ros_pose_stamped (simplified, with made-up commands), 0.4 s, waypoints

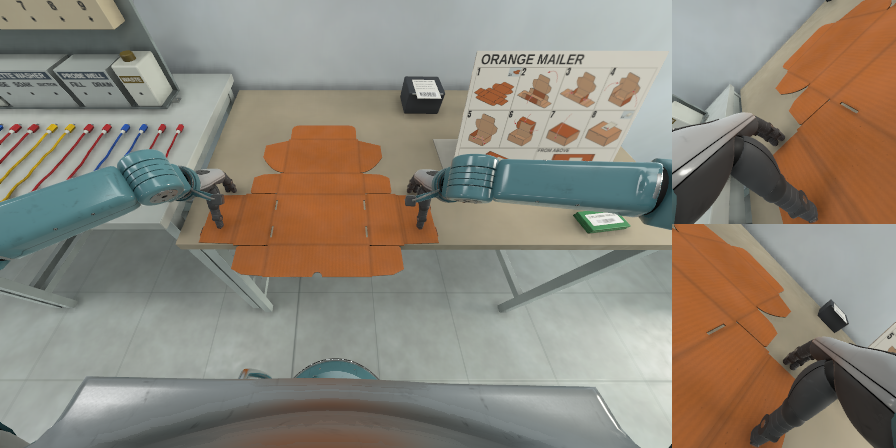R 530 -192 21, -2 0 -100, 100 1 -2, 96, tips 15 -9 124, 21 102 125, 4 104 125. L 523 283 22, -3 0 -100, -100 -1 3, 96, tips 15 9 124, 21 -102 125, 4 -104 125. Base. Head 1 57. Camera 158 1 500, 55 1 -84, 2 -100 0
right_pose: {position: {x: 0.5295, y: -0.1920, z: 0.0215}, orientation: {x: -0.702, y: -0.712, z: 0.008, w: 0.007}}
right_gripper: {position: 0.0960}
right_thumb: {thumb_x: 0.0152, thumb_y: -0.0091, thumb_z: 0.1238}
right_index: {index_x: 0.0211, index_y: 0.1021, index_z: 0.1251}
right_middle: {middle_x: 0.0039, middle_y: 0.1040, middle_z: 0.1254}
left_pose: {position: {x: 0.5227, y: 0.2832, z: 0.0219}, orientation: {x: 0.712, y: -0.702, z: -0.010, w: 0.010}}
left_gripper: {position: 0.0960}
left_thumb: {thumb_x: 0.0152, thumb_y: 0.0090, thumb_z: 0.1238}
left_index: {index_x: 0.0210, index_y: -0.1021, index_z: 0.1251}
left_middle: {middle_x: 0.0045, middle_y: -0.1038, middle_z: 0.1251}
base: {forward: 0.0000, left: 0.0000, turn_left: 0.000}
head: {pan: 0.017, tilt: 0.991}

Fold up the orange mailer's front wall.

right_pose: {position: {x: 0.5235, y: -0.1341, z: 0.0419}, orientation: {x: -0.683, y: -0.727, z: -0.046, w: 0.055}}
right_gripper: {position: 0.0700}
right_thumb: {thumb_x: 0.0153, thumb_y: 0.0065, thumb_z: 0.1247}
right_index: {index_x: 0.0211, index_y: 0.0893, index_z: 0.1259}
right_middle: {middle_x: 0.0039, middle_y: 0.0933, middle_z: 0.1253}
left_pose: {position: {x: 0.5156, y: 0.2287, z: 0.0511}, orientation: {x: 0.695, y: -0.714, z: 0.084, w: -0.016}}
left_gripper: {position: 0.0579}
left_thumb: {thumb_x: 0.0154, thumb_y: -0.0117, thumb_z: 0.1244}
left_index: {index_x: 0.0210, index_y: -0.0819, index_z: 0.1255}
left_middle: {middle_x: 0.0045, middle_y: -0.0830, middle_z: 0.1250}
